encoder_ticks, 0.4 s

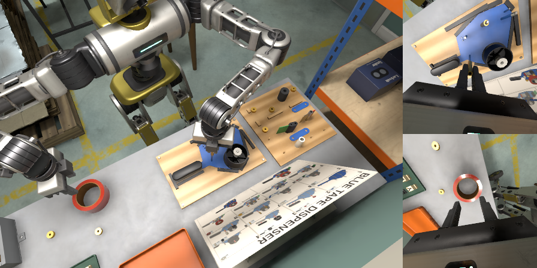R joints 112 103 -96 129 -84 104 -46, 264 -406 1005, 0 0 -100, -96 29 0, 44. L joints 90 12 -86 90 91 -93 31, 422 -15 972, -1 -2 -100, 73 68 -2, 10. Torso joints 406. Base. Camera 653 -209 1659, -38 26 -89, 61 79 -3
3318,3217,950,3520,1088,3233,1529,44,3071,2187,1071,3075,3079,989,2403,10,406,0,0,2048

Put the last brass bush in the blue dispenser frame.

3317,3216,950,3519,1088,3233,1529,44,3058,2187,1063,3074,3068,998,2402,7,406,0,0,2048
